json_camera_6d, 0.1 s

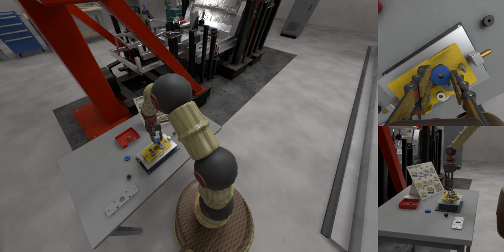R -228 94 938, 0 63 77, 96 -21 17, 37. Base. Camera 923, 0 -63 -77
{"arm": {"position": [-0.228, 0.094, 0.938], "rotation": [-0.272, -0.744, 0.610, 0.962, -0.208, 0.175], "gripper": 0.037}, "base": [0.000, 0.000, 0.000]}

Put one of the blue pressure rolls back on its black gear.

{"arm": {"position": [-0.227, 0.096, 0.939], "rotation": [-0.272, -0.745, 0.610, 0.962, -0.208, 0.175], "gripper": 0.030}, "base": [0.000, 0.000, 0.000]}
